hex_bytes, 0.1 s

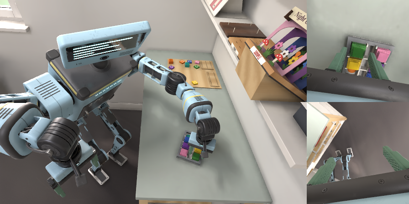R -197 585 259, 0 100 0, -63 0 -78, 110. L 251 804 482, -1 100 0, -93 -1 36, 50. Base. Camera 856, 4 70 72, 100 -5 0

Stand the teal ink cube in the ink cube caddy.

8008008008008008000007358407C58037FF84C8BA800800800
